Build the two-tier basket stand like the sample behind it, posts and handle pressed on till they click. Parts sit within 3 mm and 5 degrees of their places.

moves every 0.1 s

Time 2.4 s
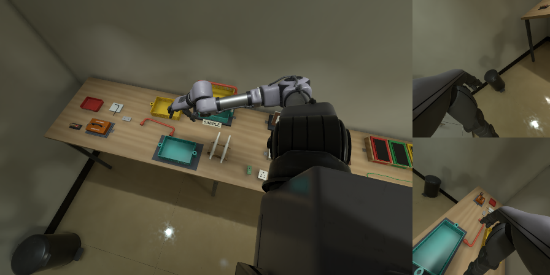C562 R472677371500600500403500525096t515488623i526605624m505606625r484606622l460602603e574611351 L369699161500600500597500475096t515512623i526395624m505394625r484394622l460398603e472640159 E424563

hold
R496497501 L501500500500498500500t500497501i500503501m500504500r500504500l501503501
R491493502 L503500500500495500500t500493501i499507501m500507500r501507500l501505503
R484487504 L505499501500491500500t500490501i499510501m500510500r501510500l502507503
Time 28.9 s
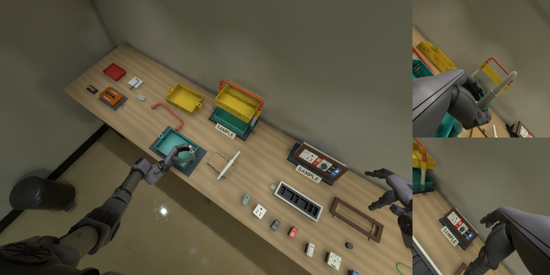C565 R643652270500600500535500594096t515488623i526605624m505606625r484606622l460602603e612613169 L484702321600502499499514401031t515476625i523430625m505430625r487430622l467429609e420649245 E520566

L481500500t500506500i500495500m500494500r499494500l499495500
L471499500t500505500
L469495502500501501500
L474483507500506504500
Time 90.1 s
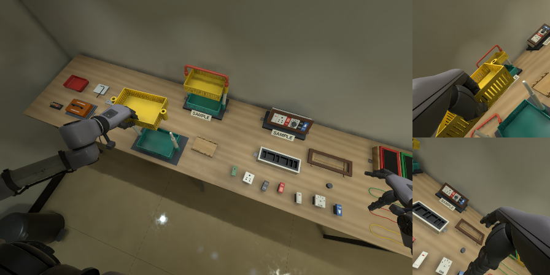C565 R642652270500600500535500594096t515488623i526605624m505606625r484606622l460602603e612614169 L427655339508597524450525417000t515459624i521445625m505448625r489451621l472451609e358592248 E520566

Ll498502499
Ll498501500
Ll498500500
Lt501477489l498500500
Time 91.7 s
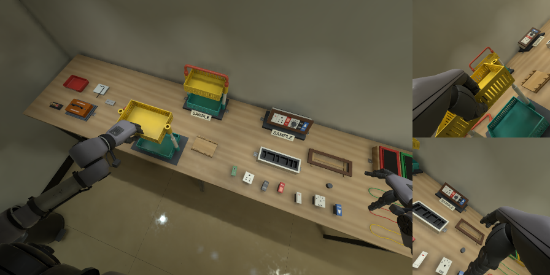C565 R643652270500600500535500594096t515488623i526605624m505606625r484606622l460602603e612614169 L430667330512595529446531422000t515459624i521446625m505449625r489451621l472451609e366613231 E520566

L500503500
hold
hold
hold
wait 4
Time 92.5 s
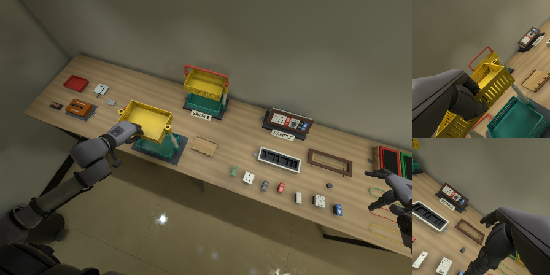C565 R642652270500600500535500594096t515488623i526605624m505606625r484606622l460602603e612614169 L430668330512595529446531422000t515459624i521445625m505449625r489451621l471451609e367614230 E520566

L500504501500500499500
L500508502
L501509501
L501508501
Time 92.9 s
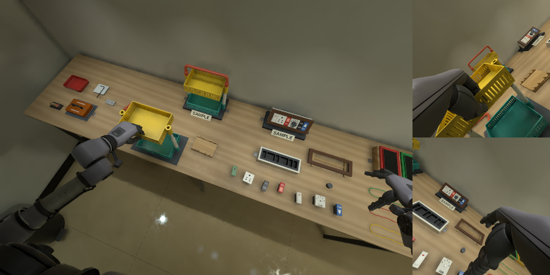C565 R643652270500600500535500594096t515488623i526605624m505606625r484606622l460602603e612614169 L430670330512595529446531422000t515459624i521445625m505449625r489451621l471451609e369618229 E520566

L500508501
L499510500
L500513500
L501516500
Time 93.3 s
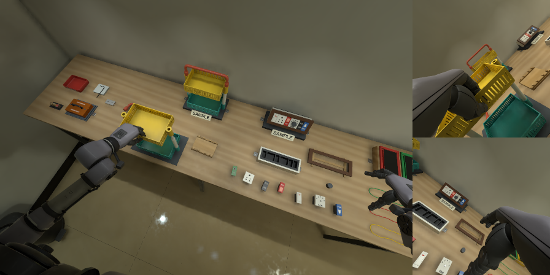C565 R642652270500600500535500594096t515488623i526605624m505606625r484606622l460602603e612614169 L430675330512595529446531422000t515459624i521445625m505449625r489451621l471451609e373622227 E520566

L501518500
L500518500
L499517500
L500516500
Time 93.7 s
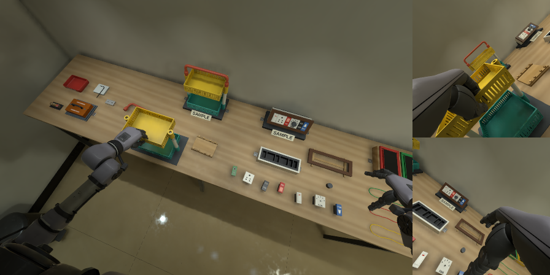C565 R642652270500600500535500594096t515488623i526605624m505606625r484606622l460602603e612614169 L430682330512595529446531422000t515459624i521445625m505449625r489451621l471451609e379629225 E520566

L500515500
L500512500
L500507500
hold
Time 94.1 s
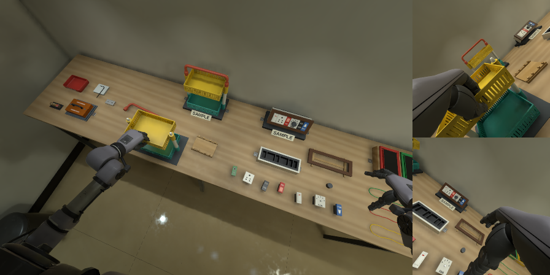C565 R642652270500600500535500594096t515488623i526605624m505606625r484606622l460602603e612614169 L430687330512595529446531422000t515459624i521445625m505449625r489451621l471451609e383632224 E520566

L500500500
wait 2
Lt501488496i499509497m500503499r500502499
Lt500501500i500501500m500501500r500501500
Li500499500m500499500r500499500l500499500
hold
Lt500500499i500499499m500499499r500498500l500498500
Lt500501500m500499500l500498500
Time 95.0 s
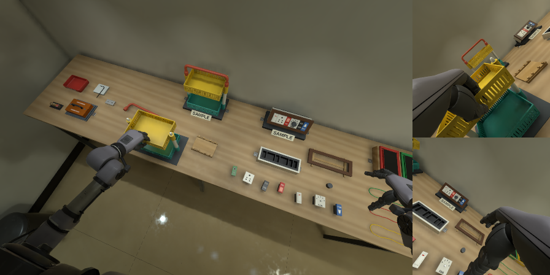C565 R642652270500600500535500594096t515488623i526605624m505606625r484606622l460602603e612614169 L430688330512595529446531422002t515461624i521443626m505447625r489450622l471450609e383632224 E520566

Lt500505500i500495500m500494500r500495500l499495500
Lt500510500i501491500m500490500r499491499l498491500
Lt500512500i501489500m500488500r499487500l498488500
Lt500507500i501494500
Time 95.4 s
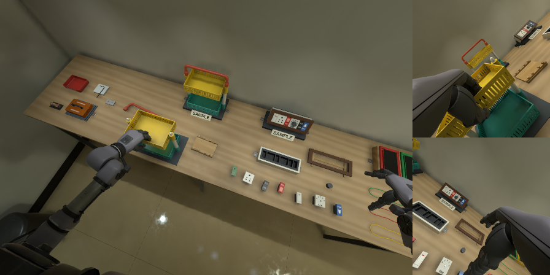C565 R642652270500600500535500594096t515488623i526605624m505606625r484606622l460602603e612614169 L430688330512595529446531422022t515472624i522434625m505436625r488438621l469439609e383632224 E520566

Lr499492501l498491500
hold
Lr500498500
hold
hold
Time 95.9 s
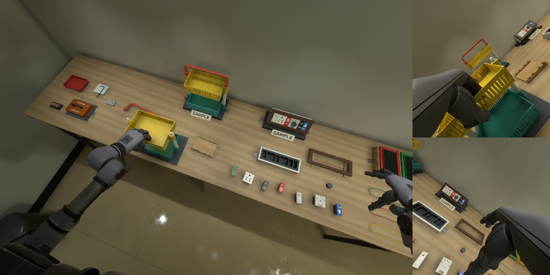C565 R642652270500600500535500594096t515488623i526605624m505606625r484606622l460602603e612614169 L430688330512595529446531422025t515473624i522433625m505433625r487433622l468432609e383632224 E520566

L500492500t500502500i500499500m500498500r500498500l500498500
L500483500t500505500i500495500m500495500r500495500l499495500
L499474500
L499469501t500501500i500499500m500499500r500499500l500499500
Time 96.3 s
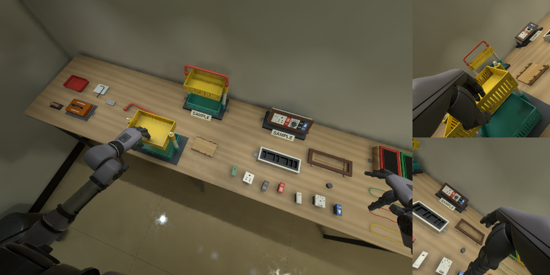C565 R642652270500600500535500594096t515488623i526605624m505606625r484606622l460602603e612614169 L430682330512595529446531422033t515477624i523429625m505429625r487429622l467428609e378628225 E520566

L498468501t500503500i500498500m500497500r500497500l500498500
L495471503498500501500t500504500i500497500m500497500r500497500l499497500
L482479510495500506500t500504500
L467488519492499511500
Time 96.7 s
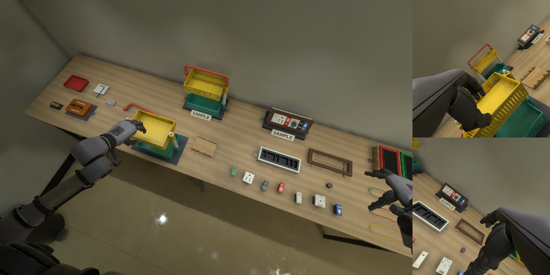C565 R643652270500600500535500594096t515488623i526605624m505606625r484606622l460602603e612614169 L427670332509596526445526421039t515480624i523426625m505426625r487426622l466425609e366614233 E520566

L457494523490497513500m500499500r500499500
L454498523491494513500
L453503521492491512500
L452508517493489510500
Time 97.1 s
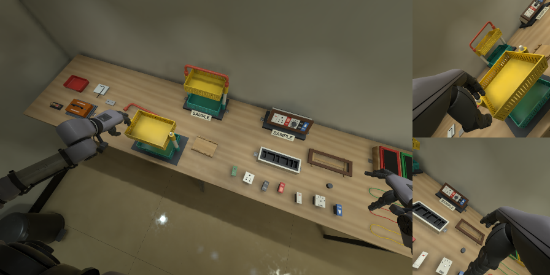C565 R642652270500600500535500594096t515488623i526605624m505606625r484606622l460602603e612614169 L407669341490599513449506414040t515481624i523426625m505426625r487425622l466425609e360598246 E520566

L454518510493488505500
L456527504493487500500
L461534498493488496500
L466535496494490494500
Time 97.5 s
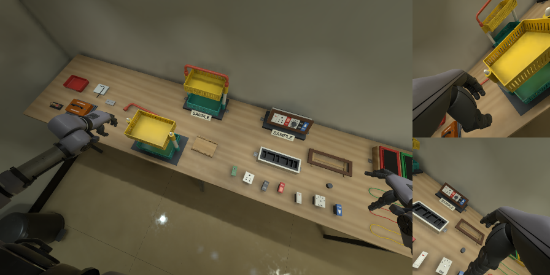C565 R643652270500600500535500594096t515488623i526605624m505606625r484606622l460602603e612614169 L389679343487599500465496407040t515481624i523426625m505425625r487425622l466425609e362603247 E520566

L472530495496493493500
L479524496497494494500
L485518497498495495500
L490512497499497496500
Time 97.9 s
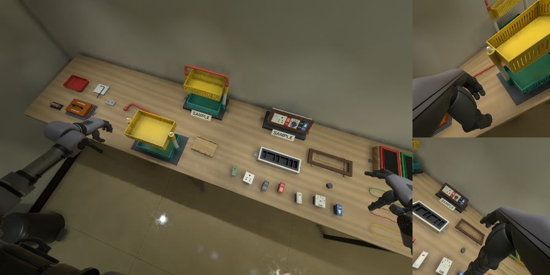C565 R642652270500600500535500594096t515488623i526605624m505606625r484606622l460602603e612614169 L380689341496600494472493404040t515481624i523426625m505425625r487425622l466425609e365609246 E520566

L495505498
hold
hold
hold
